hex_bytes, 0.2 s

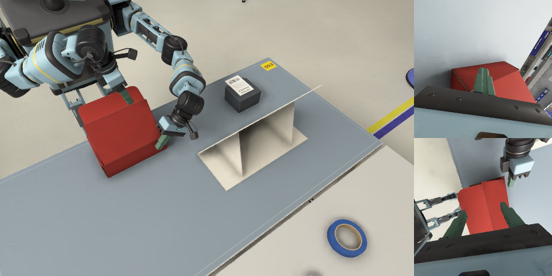R -271 611 654, 15 98 15, 53 5 -85, 75. L -174 807 579, -58 74 -34, -60 -67 -44, 0. Base. Camera 879, 0 80 61, 100 0 0

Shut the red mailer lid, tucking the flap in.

8498008218107F07CB515800800800800800800FFF800800800
